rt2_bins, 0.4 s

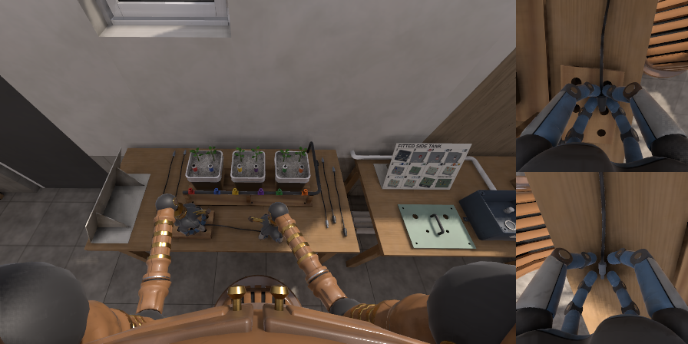R 439 -65 13, 0 6 -100, 59 -81 -4, 37, tips 0 -28 179, 28 0 179, 0 28 179, -28 0 179. L 458 289 66, 2 -24 -97, -65 -74 17, 18, tips 0 15 179, 16 -2 179, 2 -23 178, -23 2 178. Base. Head 0 57. Camera 104 1 1116, 54 0 -84, 0 -100 0

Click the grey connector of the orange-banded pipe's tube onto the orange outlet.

0 128 128 122 128 128 128 207 128 128 128 128 128 128 129 127 129 129 128 129 128 128 128 128 128 128 251 128 128 128 128 128 128 128 128 128 128 128 128 128 128 128 128 128
